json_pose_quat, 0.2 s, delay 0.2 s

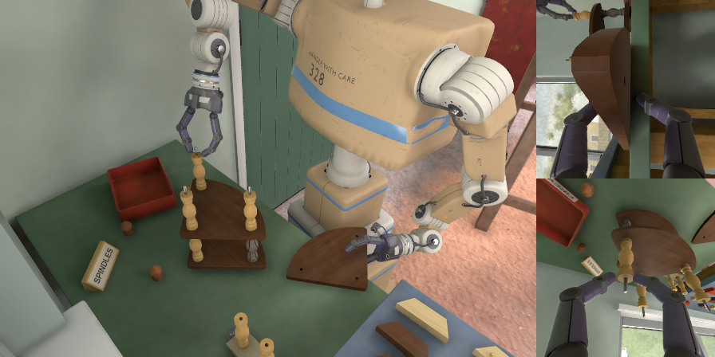R 414 -109 255, 35 23 -91, -54 84 0, 24, tips 0 -23 145, 0 18 144. L 171 195 5, 95 -31 10, 9 -4 -100, 31, tips 0 24 146, 0 -24 146. Base. Camera 687 590 802, -42 -62 -66, -83 56 0
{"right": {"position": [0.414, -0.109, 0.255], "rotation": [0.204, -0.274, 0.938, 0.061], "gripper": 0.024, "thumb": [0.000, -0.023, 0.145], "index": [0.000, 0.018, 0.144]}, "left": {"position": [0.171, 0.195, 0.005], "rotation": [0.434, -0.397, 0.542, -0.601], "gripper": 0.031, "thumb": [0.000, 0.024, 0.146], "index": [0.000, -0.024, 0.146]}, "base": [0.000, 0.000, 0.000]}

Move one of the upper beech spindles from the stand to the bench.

{"right": {"position": [0.419, -0.106, 0.242], "rotation": [0.206, -0.274, 0.938, 0.061], "gripper": 0.039, "thumb": [0.000, -0.027, 0.146], "index": [0.000, 0.027, 0.146]}, "left": {"position": [0.171, 0.195, 0.006], "rotation": [0.435, -0.396, 0.541, -0.601], "gripper": 0.032}}
